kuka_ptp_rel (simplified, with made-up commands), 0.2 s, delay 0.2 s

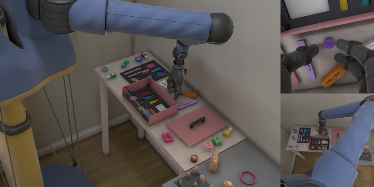R joints 86 41 -124 100 -55 -10 80, 686 -287 67, 0 -1 -100, 39 92 -1, 30, tips 0 -27 176, 15 25 178, -15 25 178. Torso joints 928. Camera -453 -1245 1325, 51 56 -65, 76 -65 4

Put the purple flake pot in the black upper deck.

PTP_REL {A1 -0.07, A2 -0.14, A3 0.05, A4 -0.13, A5 0.00, A6 0.01, A7 0.04}
GRIP(30.0)
